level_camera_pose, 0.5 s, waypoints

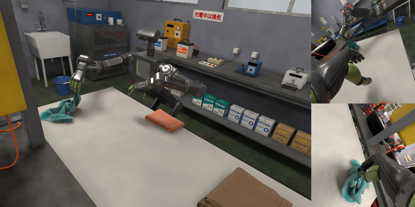R -480 582 1185, -20 97 -14, 5 -13 -99, 0, tips 16 44 122, 21 59 126, 4 58 126, -13 51 122, -27 52 109. L -82 583 1185, -21 95 22, 94 26 -23, 67, tips 15 -6 125, 21 -88 126, 4 -88 125, -13 -89 121, -27 -89 109. Base. Camera 1549, 4 47 88, 100 -8 0
R380646546480597486505487401000t500500500i500500500m500500500r500500500l500500500 L479646546479595522594526477067t500500500i500500500m500500500r500500500l500500500 B500500500

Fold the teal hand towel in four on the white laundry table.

R387630551497598481494481402000t502514494i500486495m500492497 Lm500501500l500498500
